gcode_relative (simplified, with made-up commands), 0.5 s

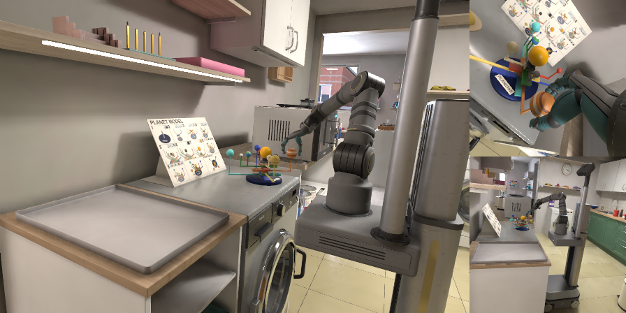R 354 -346 137, 0 0 -100, 100 1 0, 59, tips 13 4 104, 18 75 105, 3 75 105. Base. Camera -14 936 348, 45 -87 -18, -88 -47 5

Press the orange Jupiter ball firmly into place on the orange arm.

G91 G1 X0.0 Y0.0 Z0.0 A0.0 B0.0 C0.0 S47.0
M100 (thumb) 0.0 6.5 0.0
M100 (index) 0.0 -6.1 0.0
M100 (middle) 0.0 -5.9 0.0
